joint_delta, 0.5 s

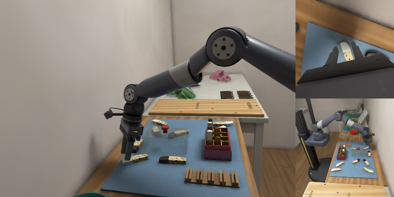R joints 8 70 41 14 59 124, 736 -54 50, 21 18 -96, 66 -75 1, 42. Torso joints 505. Base. Camera 360 604 463, 37 -89 -27, -93 -36 -8

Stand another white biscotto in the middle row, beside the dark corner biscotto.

R500523501506475488500 B500500500
